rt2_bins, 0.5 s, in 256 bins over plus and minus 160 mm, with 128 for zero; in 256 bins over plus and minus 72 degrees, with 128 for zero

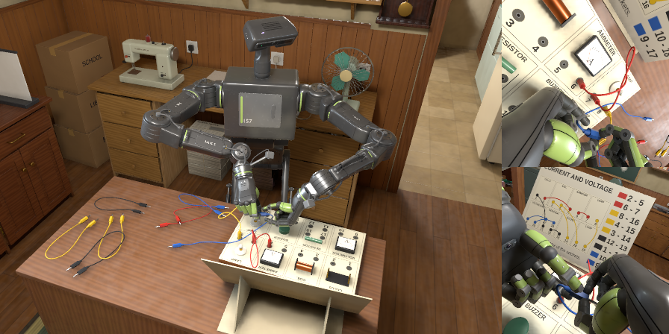R 485 27 908, 18 37 -91, 98 -6 16, 1, tips 18 35 107, 19 56 108, 6 45 63, -10 43 56, -22 41 51. L 485 53 921, -20 -95 -26, -21 -22 95, 12, tips 15 -28 125, 15 -66 126, 6 -44 74, -10 -40 66, -21 -39 60. Base. Camera 1494 65 1827, -81 -6 -58, -8 100 1

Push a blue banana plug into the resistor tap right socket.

0 128 128 128 128 128 128 255 128 128 128 128 128 128 128 128 128 128 128 128 128 128 128 128 125 127 128 128 128 247 128 123 128 128 133 128 128 128 128 128 128 128 128 128 128 128 128 128
